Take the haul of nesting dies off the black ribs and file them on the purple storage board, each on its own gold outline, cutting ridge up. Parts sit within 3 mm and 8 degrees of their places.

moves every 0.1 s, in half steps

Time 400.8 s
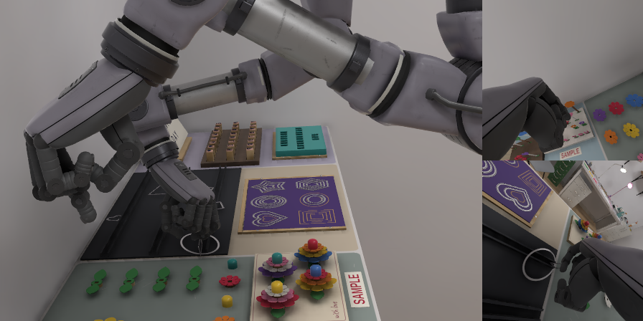C517 R468618519479596482593515467004t515533609i522559609m505544574r489540566l473538559e529541527 L461554392500600500599500512000t521456580i520453625m505456574r489460566l473463559e556541412

hold
hold
R515528527
Ri501513508
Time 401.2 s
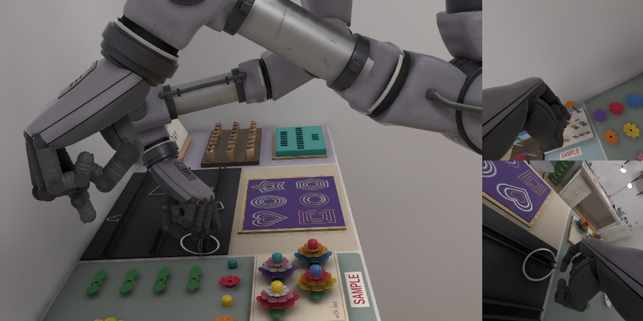C517 R468618519479596482593515467004t515533609i522559609m505544574r489540566l473538559e529541528 L461554392500600500599500512000t521456580i520453625m505456574r489460566l473463559e556541412

hold
hold
Ri501514508
hold
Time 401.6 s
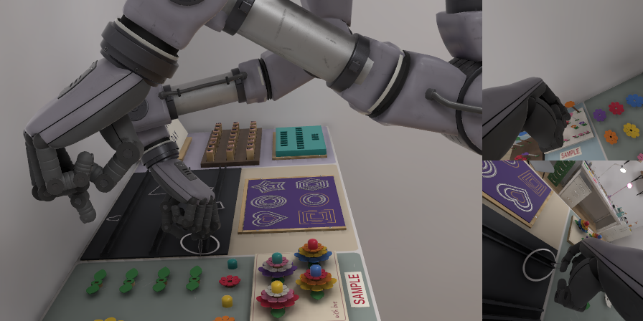C517 R468618519479596483593514466004t515533609i522559609m505544574r489540566l473538559e529541528 L461554392500600500599500512000t521456580i520453625m505456574r489460566l473463559e556541412

hold
hold
hold
hold
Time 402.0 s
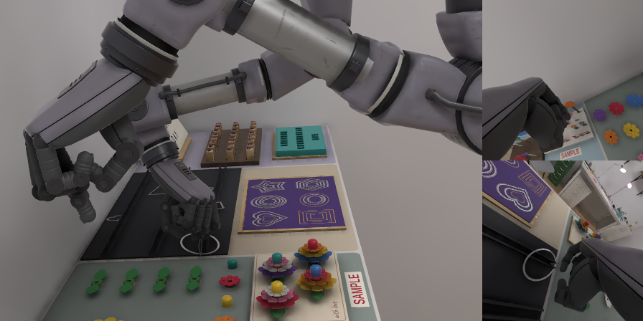C517 R468618519479596483593514467004t515533609i522559609m505544574r489540566l473538559e529541528 L461554392500600500599500512000t521456580i520453625m505456574r489460566l473463559e556541412

hold
hold
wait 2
Ri501515509
hold
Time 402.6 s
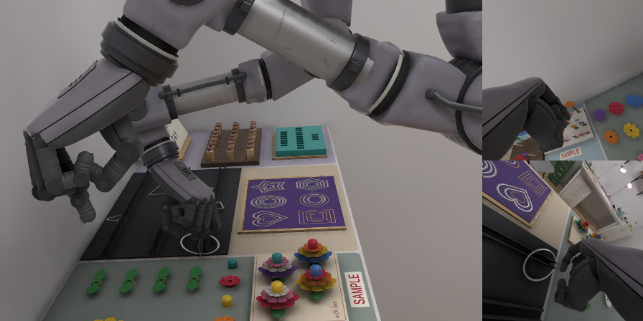C517 R468618519479596483593514467004t515533609i522559609m505544574r489540566l473538559e529541528 L461554392500600500599500512000t521456580i520453625m505456574r489460566l473463559e556541412

hold
hold
hold
hold
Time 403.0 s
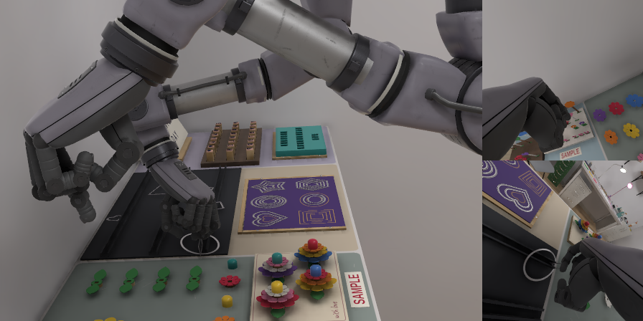C517 R468618519479596483593514467004t515533609i522560609m505544574r489540566l473538559e529541528 L461554392500600500599500512000t521456580i520453625m505456574r489460566l473463559e556541412

Ri501515508
hold
hold
hold
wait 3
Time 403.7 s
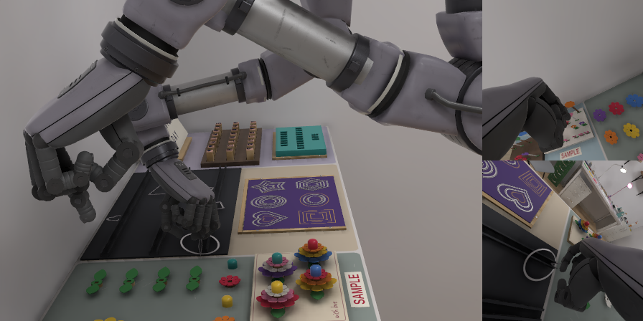C517 R468618519479596483593515467004t515533609i522560609m505544574r489540566l473538559e529541528 L461554392500600500599500512000t521456580i520453625m505456574r489460566l473463559e556541412

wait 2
R515528526
hold
R515528527
hold
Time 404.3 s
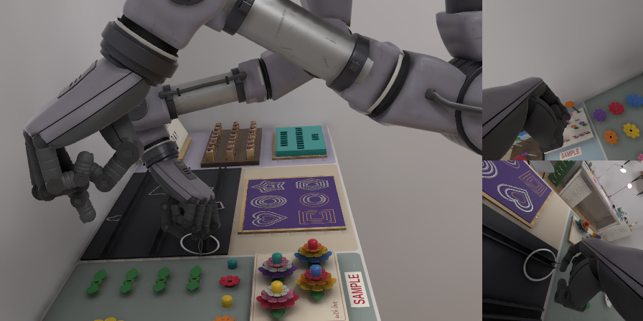C517 R468618519479596482593514467004t515533609i522560609m505544574r489540566l473538559e529541528 L461554392500600500599500512000t521456580i520453625m505456574r489460566l473463559e556541412

hold
Ri501515508
hold
hold
R516530528
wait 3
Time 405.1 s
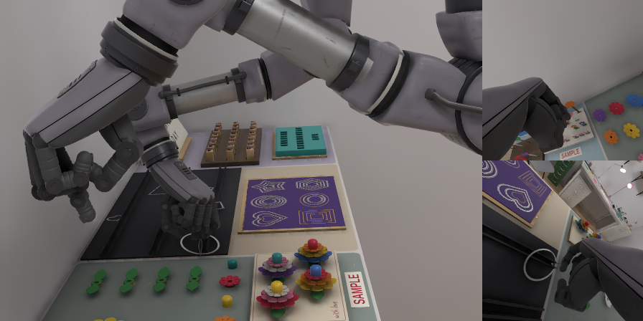C517 R468618519479596482593514466004t515533609i522560609m505544574r489540566l473538559e529541528 L461554392500600500599500512000t521456580i520453625m505456574r489460566l473463559e556541412

hold
hold
hold
hold
hold
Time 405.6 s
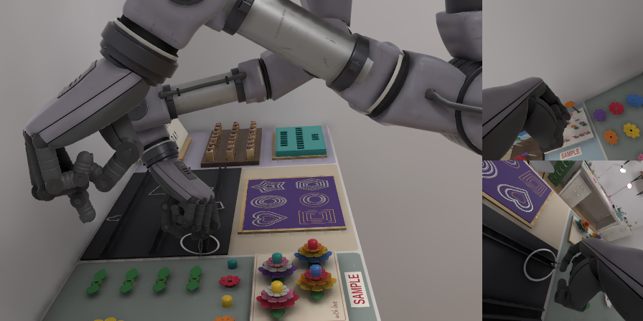C517 R468618519479596482593514466004t515533609i522560609m505544574r489540566l473538559e529541528 L461554392500600500599500512000t521456580i520453625m505456574r489460566l473463559e556541412

R516530528
hold
hold
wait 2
Ri501516508
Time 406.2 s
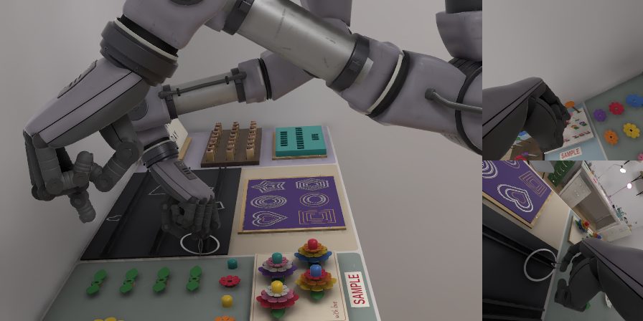C517 R468618519479596482593514466004t515533609i522560609m505544574r489540566l473538559e529541528 L461554392500600500599500512000t521456580i520453625m505456574r489460566l473463559e556541412

hold
hold
hold
hold
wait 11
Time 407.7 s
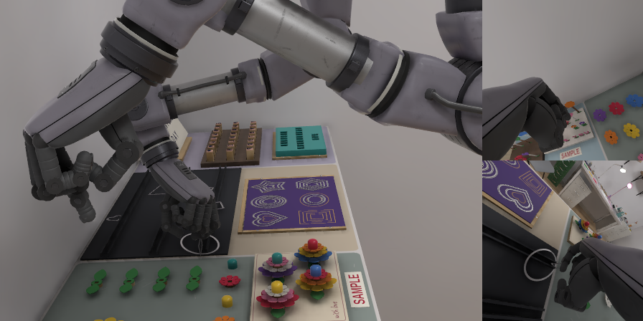C517 R468618519479596482593514466004t515533609i522560609m505544574r489540566l473538559e529541528 L461554392500600500599500512000t521456580i520453625m505456574r489460566l473463559e556541412

hold
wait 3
R516530528
hold
hold
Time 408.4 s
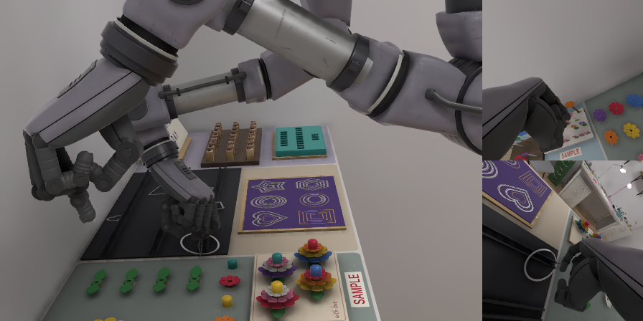C517 R468618519479596482593514466004t515533609i522560609m505544574r489540566l473538559e529541528 L461554392500600500599500512000t521456580i520453625m505456574r489460566l473463559e556541412

R518530531
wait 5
R517530532
hold
hold
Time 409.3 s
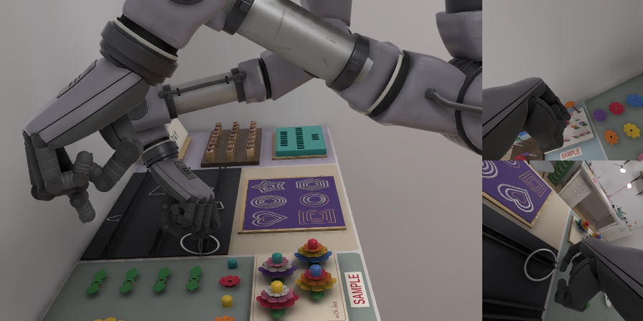C517 R468618519479596482593514466004t515533609i522560609m505544574r489540566l473538559e529541528 L461554392500600500599500512000t521456580i520453625m505456574r489460566l473463559e556541412

R517528532
hold
hold
R519530533i501515508
hold
R519528535
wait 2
Ri501514508
